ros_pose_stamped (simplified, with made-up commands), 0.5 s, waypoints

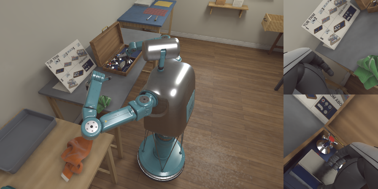R 609 -336 882, 0 0 -100, 100 10 0, 40, tips 16 19 124, 24 74 125, 6 74 125. L 459 240 1043, 0 0 -100, -98 21 0, 22, tips 15 -21 124, 15 -72 125, 6 -43 74. Base. Camera -188 819 1824, 33 -64 -69, -89 -46 1
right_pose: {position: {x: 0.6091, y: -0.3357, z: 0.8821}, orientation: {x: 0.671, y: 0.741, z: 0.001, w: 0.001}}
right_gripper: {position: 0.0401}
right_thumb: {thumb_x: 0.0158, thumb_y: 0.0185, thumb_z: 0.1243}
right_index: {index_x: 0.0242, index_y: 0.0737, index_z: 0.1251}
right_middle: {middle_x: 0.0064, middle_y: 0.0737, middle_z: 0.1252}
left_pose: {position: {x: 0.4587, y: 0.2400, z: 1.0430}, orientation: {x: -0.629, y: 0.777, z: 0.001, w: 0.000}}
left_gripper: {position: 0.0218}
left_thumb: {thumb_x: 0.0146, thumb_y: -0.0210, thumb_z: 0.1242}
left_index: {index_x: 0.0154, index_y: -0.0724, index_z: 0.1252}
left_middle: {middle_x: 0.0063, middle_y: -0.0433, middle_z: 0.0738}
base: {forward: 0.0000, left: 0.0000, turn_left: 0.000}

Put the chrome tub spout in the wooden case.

right_pose: {position: {x: 0.6086, y: -0.3354, z: 0.8764}, orientation: {x: 0.668, y: 0.744, z: 0.001, w: 0.001}}
right_gripper: {position: 0.0256}
right_thumb: {thumb_x: 0.0184, thumb_y: 0.0456, thumb_z: 0.1173}
right_index: {index_x: 0.0226, index_y: 0.0593, index_z: 0.1220}
right_middle: {middle_x: 0.0062, middle_y: 0.0603, middle_z: 0.1211}
left_pose: {position: {x: 0.4587, y: 0.2403, z: 1.0432}, orientation: {x: -0.629, y: 0.777, z: 0.001, w: 0.000}}
left_gripper: {position: 0.0215}
left_thumb: {thumb_x: 0.0148, thumb_y: -0.0210, thumb_z: 0.1242}
left_index: {index_x: 0.0154, index_y: -0.0715, index_z: 0.1251}
left_middle: {middle_x: 0.0062, middle_y: -0.0434, middle_z: 0.0740}
base: {forward: 0.0000, left: -0.0001, turn_left: 0.000}
